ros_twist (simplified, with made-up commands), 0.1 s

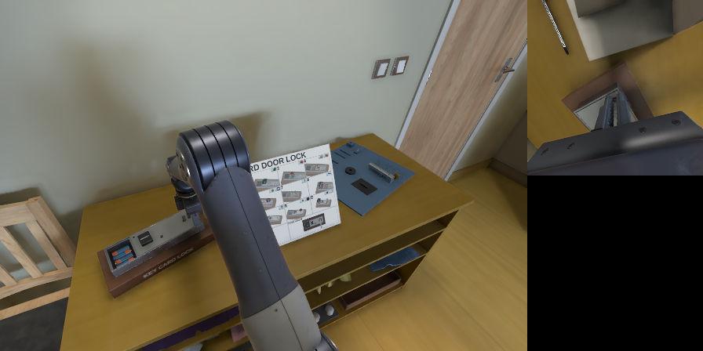R 593 -8 90, -1 0 -100, -99 16 1, 9. Base. Camera 12 106 734, 64 -43 -64, -55 -83 0

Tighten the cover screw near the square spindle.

twist: {linear: {x: 0.000, y: 0.000, z: 0.000}, angular: {x: 0.02, y: 0.03, z: -0.26}}
gripper: {position: 0.006}
cmd_vel: {linear: {x: 0.000, y: 0.000}, angular: {z: 0.00}}
